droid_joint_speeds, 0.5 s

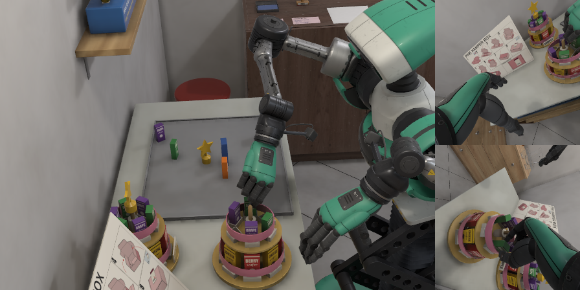R joints 122 23 -99 111 78 -49 7, 462 108 162, 42 -7 -90, 13 99 -2, 12, tips 16 28 124, 16 65 125, 6 44 74, -10 40 66, -21 39 60. L joints 101 112 -54 132 100 -82 24, 351 382 260, 0 0 -100, -100 0 0, 96, tips 15 12 123, 21 -106 124, 4 -106 125, -13 -107 122, -28 -104 102. Torso joints 191. Base. Camera 632 1090 1009, -8 -82 -57, -99 14 -6

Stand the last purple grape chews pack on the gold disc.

[0.14, 0.10, 0.08, -0.04, 0.23, -0.14, 0.03, 0.88, 0.000, 0.000, 0.000, -0.002, 0.002, 0.000, 0.000, 0.000, 0.000, 0.000, 0.000, 0.000, 0.000, 0.000, 0.000, 0.00, -0.01, 0.01, 0.00, 0.00, -0.01, 0.01, 0.00, 0.000, 0.000, 0.000, 0.000, 0.000, 0.000, 0.000, 0.000, 0.000, 0.000, 0.000, 0.000, 0.000, 0.000, 0.000, -0.002, 0.000, 0.000, 0.000]
